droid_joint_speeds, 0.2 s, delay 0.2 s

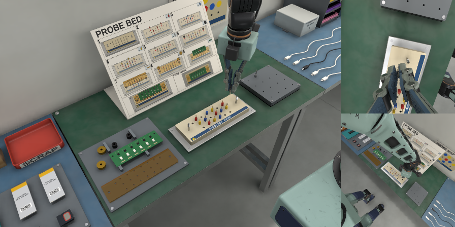R joints -9 41 -23 110 27 34 28, 486 -75 102, 0 0 -100, -85 -52 0, 6. Torso joints 426. Base. Camera -8 411 690, 61 -32 -72, -51 -86 -5

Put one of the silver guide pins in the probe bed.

[0.03, 0.09, 0.04, -0.05, 0.03, -0.01, 0.02, 1.00, 0.000, 0.000, 0.000, 0.00]
